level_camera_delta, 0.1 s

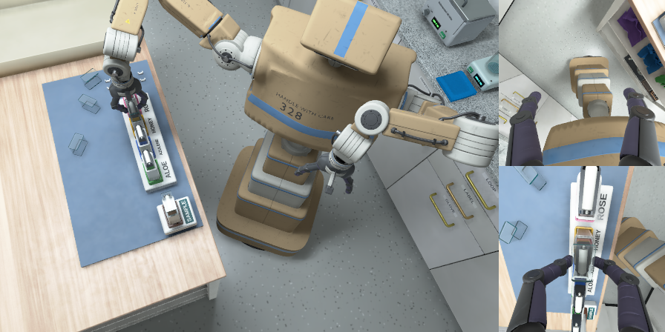R -277 1086 660, -1 100 0, 92 1 39, 25, tips 0 -20 145, 0 22 145. L 300 959 378, 0 100 0, -95 0 32, 126, tips 0 75 146, 0 -74 147. Base. Camera 1269, 9 91 40, 100 -10 0

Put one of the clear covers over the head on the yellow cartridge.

R500501500500500500499t500498500i500501500 L499500500 B500500500
